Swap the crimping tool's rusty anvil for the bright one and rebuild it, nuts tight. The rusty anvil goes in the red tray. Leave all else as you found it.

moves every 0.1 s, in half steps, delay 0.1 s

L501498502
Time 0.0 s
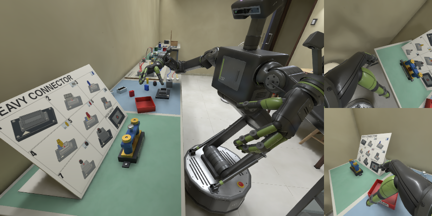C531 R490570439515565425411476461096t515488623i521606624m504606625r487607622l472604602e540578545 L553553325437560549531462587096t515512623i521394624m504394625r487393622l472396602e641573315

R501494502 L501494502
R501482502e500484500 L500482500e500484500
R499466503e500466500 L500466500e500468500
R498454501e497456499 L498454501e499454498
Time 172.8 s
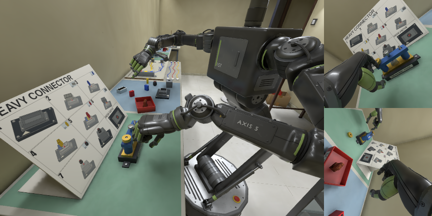C531 R465563443443581488497483402033t515513624i515580626m506543574r490540566l478539560e532523536 L487583336464593503593536492027t515483624i515425625m507457575r490460566l478461559e588548288

L445500492
L457496508
L483496507
hold
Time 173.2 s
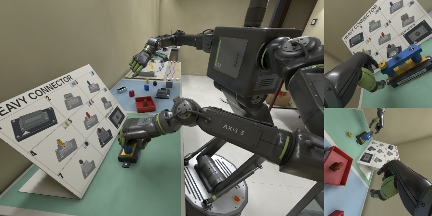C531 R465564443443581488497483402033t515513624i515580626m506543574r490540566l478539560e532523536 L477583334465594504593535492027t515483624i515424625m507457575r490460566l478461559e582548289

L504498500
hold
L500498512
L498498533
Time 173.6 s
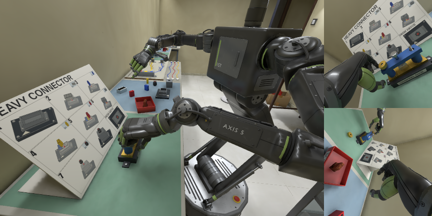C531 R465563443443581488497483402033t515513624i515580626m506543574r490540566l478539560e533523536 L478583334464593503593536492027t515483624i515424625m507457575r490460566l478461559e582548290

L504496544
L518496545e489508509
L520496539
L509496532500500500500t500499501i501503500
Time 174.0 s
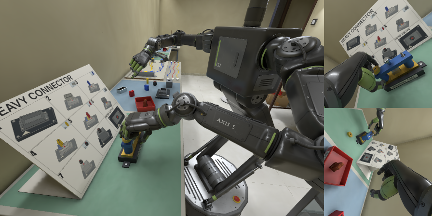C531 R465563443443581488497483402033t515513624i515580626m506543574r490540566l478539560e532523536 L478583342465593503593536492030t515483624i515419626m507457575r490460566l478461559e579551292

L489496518501476493500t500498500e453502519
L468494504503440480500t500490499i500507499m500500498r500500499l501500499e408504545
L460490495505416472500t500498500i500503500m499500500r501500500l501500500e386512571
L469488485508406470500t500493499i501509499m500500498r500500499l501500499e391508580
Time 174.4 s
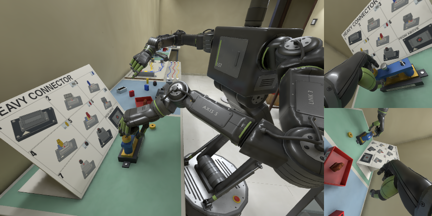C531 R465563443443581488497483402033t515513624i515580626m506543574r490540566l478539560e532523536 L475583345474596496594526520022t515478624i515426625m507457574r490460565l479461559e569552297

L482486476515404473500t500498500i500502500m500500501r500500501l500500501e410500576
L496486472520404478500t502487499i500508499m500500499r500500499l500500499e428496568
L506492478515426482500t503488499i500505499m500500497r500500497l500500497e452498553
L505494488507464492500t504488498i500506499l501500497
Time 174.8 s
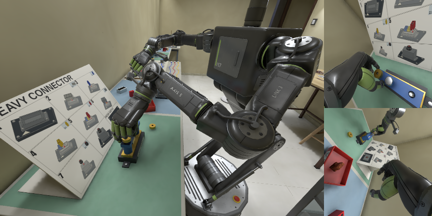C531 R465563444443581488497483402033t515513624i515580626m506543574r490540566l478539560e532523536 L473581341496600498561504579018t513477624i515431625m506457573r490460565l479461559e549553312

Lt502491498i501508498m500500497r500500497l501499497
Lt501491498i501509498m500500497r500500497l501499498
L503498498500526500500t501489498i501509498m500500497l500500498
L501498497500574500500t501488498i501511498m500500497r500500497l500500498
